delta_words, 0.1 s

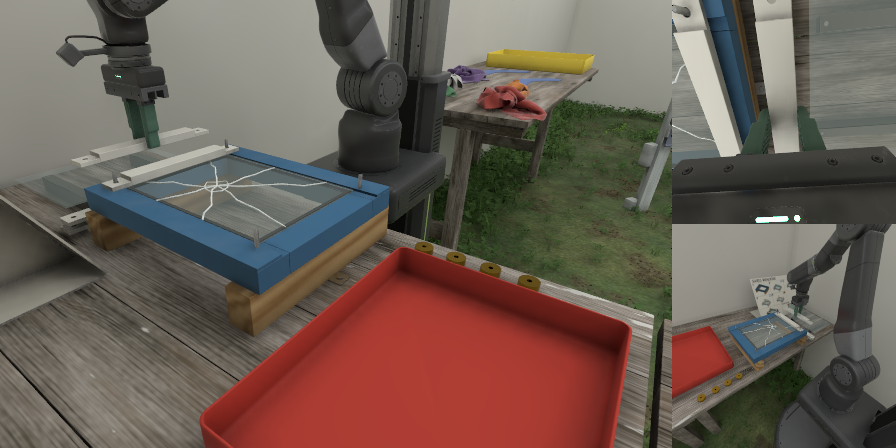R -329 213 724, 1 100 0, -81 1 59, 29. Base. Camera 336, 0 46 89, 100 -1 0

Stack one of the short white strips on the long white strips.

R left 4 down 50 away 2 tipaway 0 close 29 B500500500
